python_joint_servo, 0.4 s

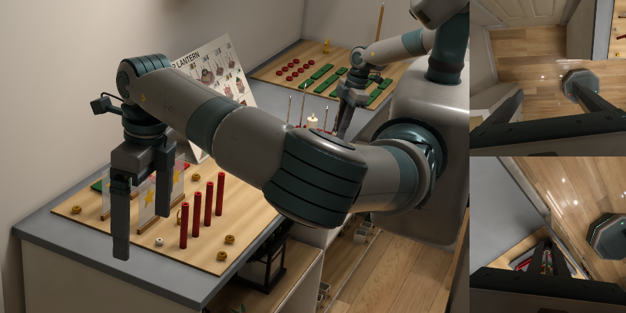R joints 76 93 -107 76 -69 55 -66, 385 -765 47, 14 13 -98, -64 77 0, 20. L joints -7 113 18 117 115 -88 32, 426 475 392, 0 0 -100, 0 -100 0, 128. Torso joints 783. Base. Camera -44 1377 1068, 30 -83 -47, -92 -38 8
right.servo_j([1.324, 1.616, -1.869, 1.322, -1.203, 0.960, -1.150])
right.gripper.move(0.020)
left.servo_j([-0.122, 1.972, 0.308, 2.050, 2.003, -1.534, 0.559])
left.gripper.move(0.128)
torso.move(0.783)
base.move(0.000, 0.000, 0.000)

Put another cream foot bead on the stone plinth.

right.servo_j([1.323, 1.615, -1.870, 1.319, -1.201, 0.961, -1.152])
right.gripper.move(0.035)
